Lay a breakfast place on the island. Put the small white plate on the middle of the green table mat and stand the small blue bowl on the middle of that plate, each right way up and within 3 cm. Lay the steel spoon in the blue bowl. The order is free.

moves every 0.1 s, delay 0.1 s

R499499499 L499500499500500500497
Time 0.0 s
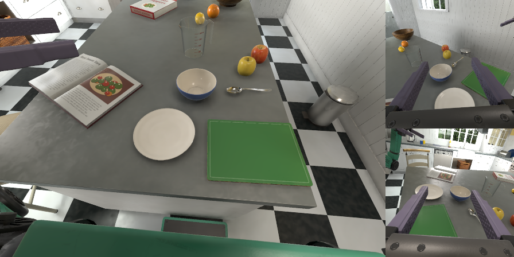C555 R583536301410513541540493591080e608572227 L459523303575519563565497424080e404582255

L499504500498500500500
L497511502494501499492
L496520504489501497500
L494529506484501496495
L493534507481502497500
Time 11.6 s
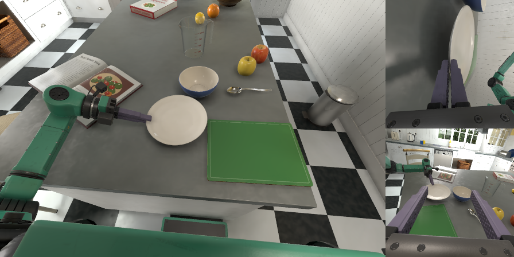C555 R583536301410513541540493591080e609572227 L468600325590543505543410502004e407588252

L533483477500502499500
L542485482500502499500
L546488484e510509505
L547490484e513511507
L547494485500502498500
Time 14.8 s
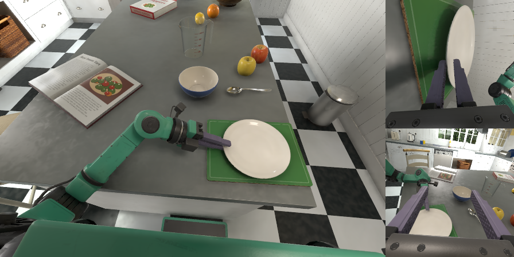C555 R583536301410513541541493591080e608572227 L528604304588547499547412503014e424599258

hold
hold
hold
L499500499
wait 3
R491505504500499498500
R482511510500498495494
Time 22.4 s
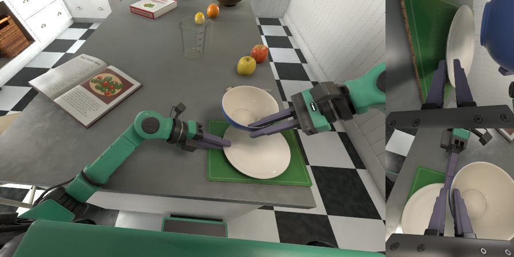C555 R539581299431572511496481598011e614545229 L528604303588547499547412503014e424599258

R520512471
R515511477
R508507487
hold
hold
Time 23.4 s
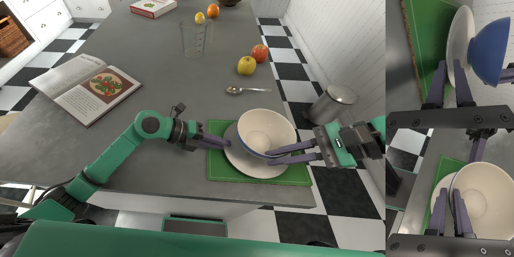C555 R548589286432572511496481598011e609527212 L528604304588547499547412503014e425599258

R500512500
R500506500
R499502499500500500521
hold
hold
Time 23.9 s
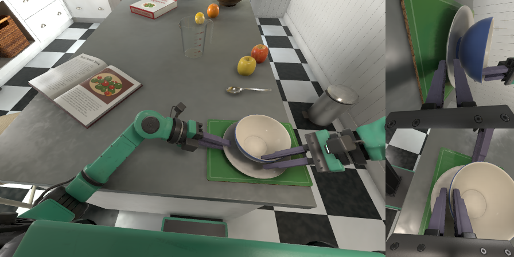C555 R548596287432572511496481598011e610529214 L528604304588547499547412503014e425599258

hold
hold
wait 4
R498500499
hold
R499499499
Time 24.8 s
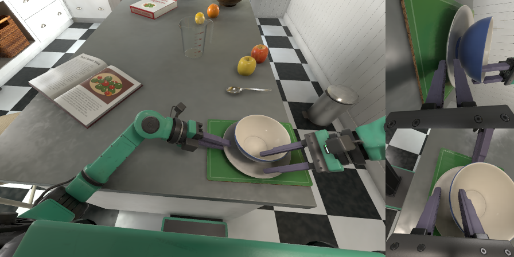C555 R547596287432572511496481598032e610529214 L528604304588547499547412503014e425599258

hold
R500498499500501500503
R505492498
R511484498500500499503
R517475502501500499500
R519468509501501499500
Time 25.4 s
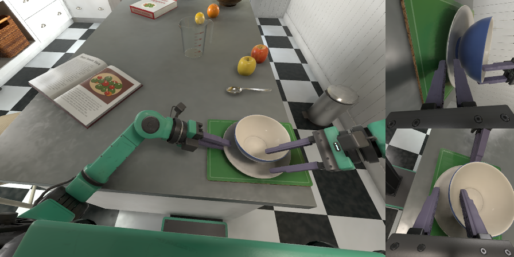C555 R551591286432573512496481598037e609528212 L528604304588547499547412503014e425599258

R515468525501502499500
R508473538500503499500
R503483544500503499500
R502490544501503498500
R503494543502504499500
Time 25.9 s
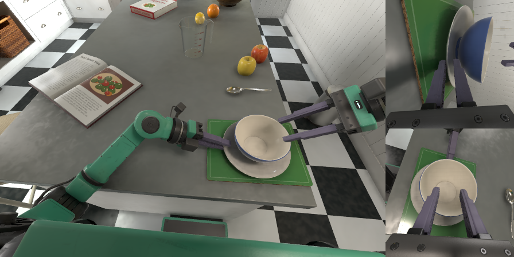C555 R557578303435574515499480598037e612534221 L528604304588547499547412503014e425599258

R504496545502505499500e494565553
R503499547502505498500
R501499551502504497500
R502499553502504497497
R502499553502504497497
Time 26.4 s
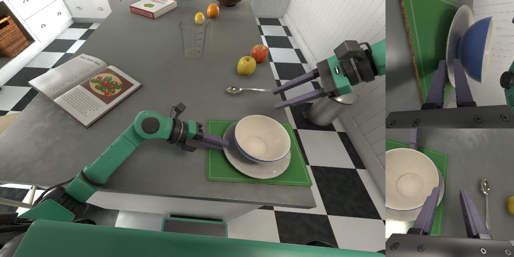C555 R559577329437575521507478597037e609561248 L528604303588547499547412503014e424599258

R503502552502505497500
R503509550503505497500
R503518547503505497500
R504529542503505497500
R504534535503504497500
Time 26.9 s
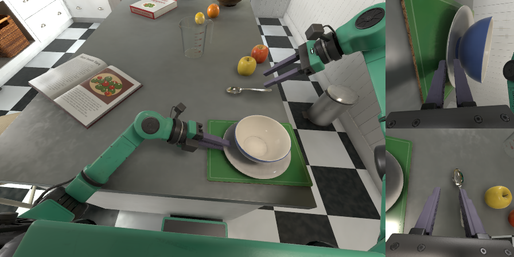C555 R561583355441576526513477596034e597561269 L528604303588547499547412503014e425599258

R503530527503503497500
R503521518502503498500
R502509509502502498500
hold
hold
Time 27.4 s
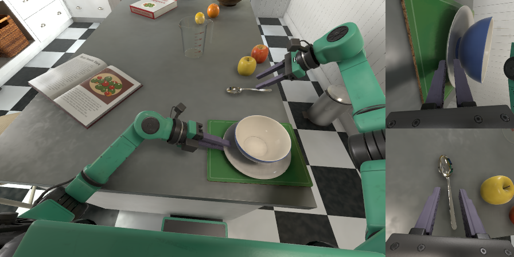C555 R562595365444577530517475595034e589561276 L528604303588547499547412503014e425599258

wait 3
R500499499
hold
R500498499
hold
R499499499
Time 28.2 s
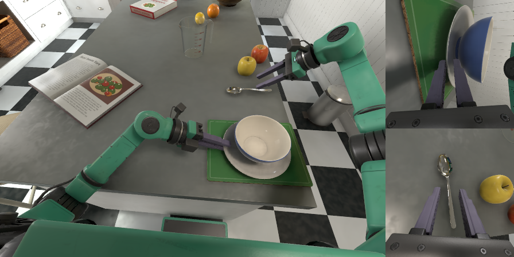C555 R563595366445577531517474595034e589561276 L528604303588547499547412503014e425599258

R499500499500500500497
R497503500
R495508501
R491515503500500500495
R488521505500499501491
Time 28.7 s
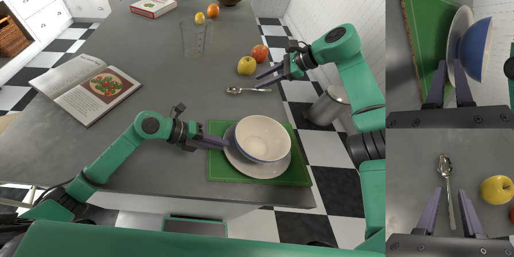C555 R562597366445577531517474595031e588562277 L528604303588547499547412503014e425599258

R487521505
R489517504500500500497
R492511502
R495506501
R498502500
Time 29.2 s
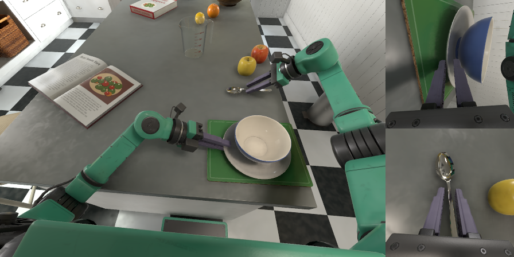C555 R556606369444577530516475595019e584565279 L528604303588547499547412503014e425599258

hold
R499499499500500500481
hold
R499499498
hold
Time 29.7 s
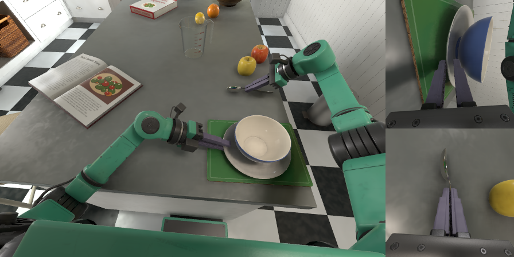C555 R556607369444577530516475595002e583565279 L528604303588547499547412503014e425599258

hold
hold
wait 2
R499499497
hold
hold
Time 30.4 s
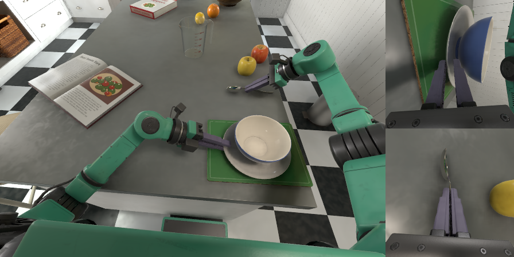C555 R556607369444577530516475595002e584565279 L528604303588547499547412503014e425599258

R500498499
hold
R499494499
R499486498
R500472496500500498500
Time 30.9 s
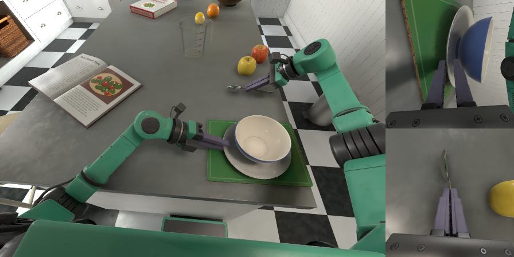C555 R556606369444577530516475595002e584565279 L528604303588547499547412503014e425599258

R501459493499500497500
R501450491497501495500
R501446489496501493500
R500445486496501492500
R500446482495500492500
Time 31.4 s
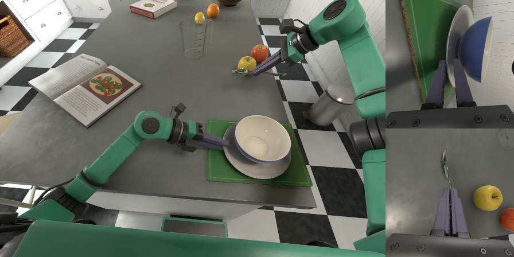C555 R557582366451583528515477596002e586555279 L528604303588547499547412503014e424599258

R501453472495500491500
R502463460495501490500
R503477449495501491500
R503488443495500492500
R503497441494500492500e525501474
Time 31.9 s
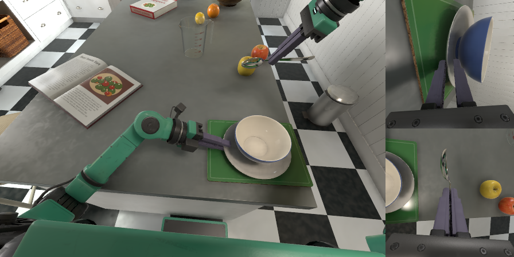C555 R558563347467592522514482597002e593546276 L528604303588547499547412503014e425599258

R502500441494500493500e525496471
R502501441494500493500e523493469
R502502440495500493500e519493471
R501509443494501493500e517499471
R501520448494501493500e514503473
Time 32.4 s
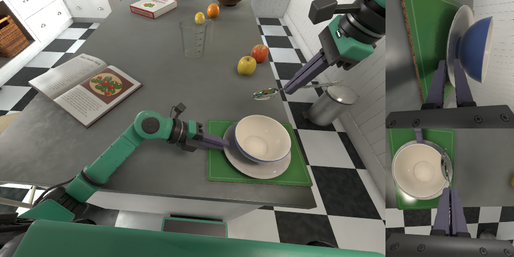C555 R559564316481597515513487598002e605544260 L528604303588547499547412503014e425599258

R501526461495500494500e510505478
R501526475496500495500e506503484
R500518487e503503492
R499508495e501503497
Re500502501
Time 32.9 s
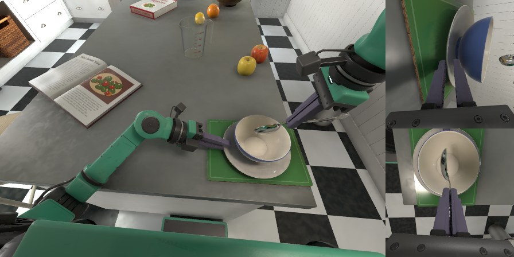C555 R560575302490599509513493599002e610545249 L528604303588547499547412503014e425599258

hold
hold
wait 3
R499499500
hold
hold
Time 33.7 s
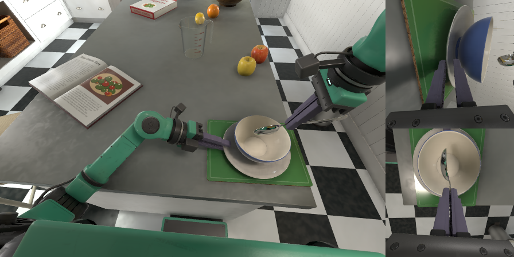C555 R560575302489599509513493599002e610546249 L528604303588547499547412503014e425599258

R500502500502497499500
R500505502505494499500
R500508503509492499500
R500509503512490500500
R500510503512488500500
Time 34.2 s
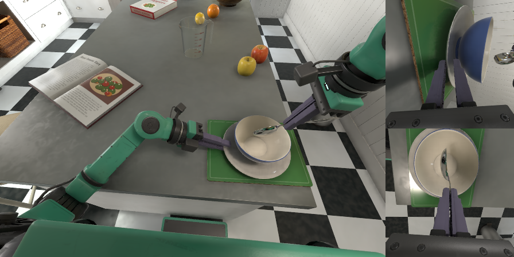C555 R560578303490598515506486599002e611546246 L528604303588547499547412503014e425599258

R500510504512488499500
R500510505512489499500
R500510505513489499500
R499511504513488500500
R499510503512488500500
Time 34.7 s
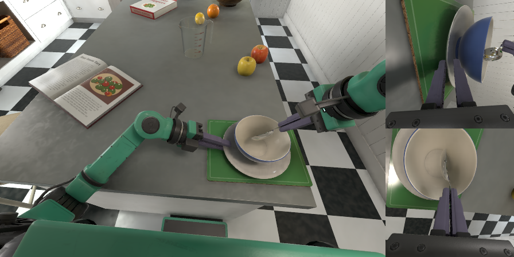C555 R560584306486593534485464592002e614545232 L528604303588547499547412503014e425599258

R499511504512488500500
R500513504511489499500
R500515502508493499500
R499514500
R499509499
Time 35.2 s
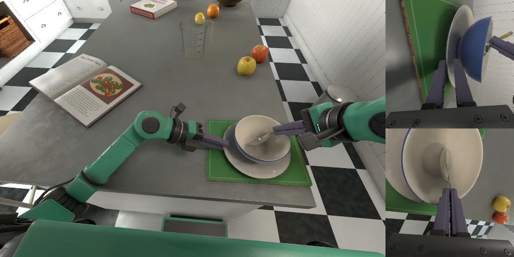C555 R560591309479585549468447578002e613542220 L528604304588547499547412503014e425599258

R499503499500500500518
R499500499
hold
hold
hold
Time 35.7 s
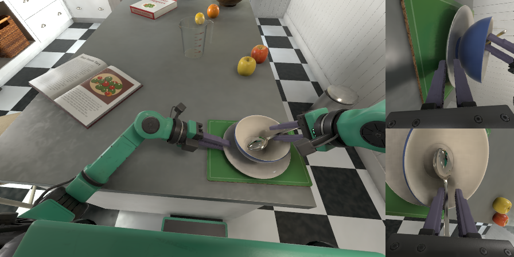C555 R560593308479585549467447578020e613542219 L528604304588547499547412503014e425599258

hold
hold
R500494497 L495499499
R501487495500500501506e499500494 L490498499500500500506
R502478492e499500489 L482493499
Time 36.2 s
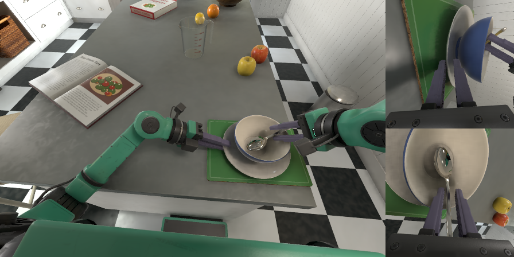C555 R560593308479585549468447578020e613542219 L527604304588547499547412503014e424599258

R503470490501500500513e498500488 L475486499501501501516
R505463490500500500500 L470477499505503502500
R508459492499500501518 L468471499509505503518
R516461493498502503500 L469467500511508504500
R526467493497504504519 L470466500513509505518
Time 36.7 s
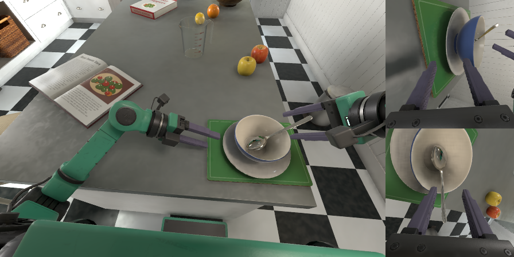C555 R563576304478584549468446578051e612541214 L515595304587549499549413496053e416594257

R534472494497506505500 L471466499514509506500
R536475494496506506510 L472467498514509506509
R530480495497505505500 L477473498511508505500
R521486496498504503500 L483480499508506503500
R511493498 L490489500
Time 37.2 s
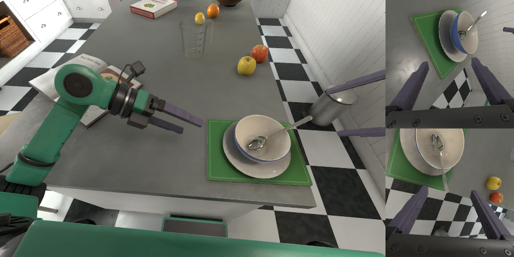C555 R579562301474585546480448583080e611540210 L500578304582558499555423468080e408584263

hold
hold
R499499499500500500500
hold
hold
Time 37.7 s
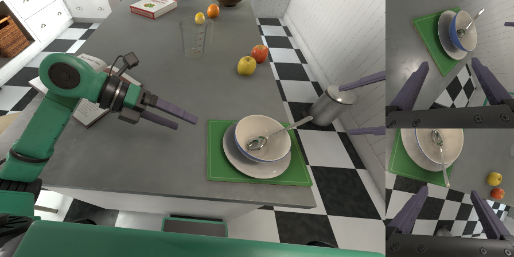C555 R582560301474585546483449584080e611540209 L498576304581559499554424464080e408582263

hold
hold
hold
hold
hold
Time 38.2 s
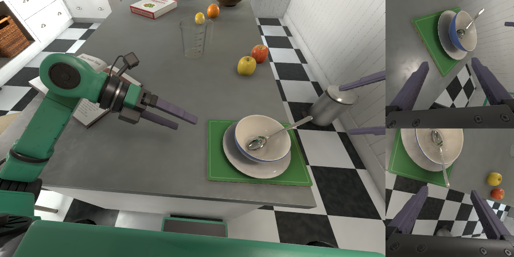C555 R582560301474585546483449584080e611540210 L498576304581559499554424464080e408582263

done
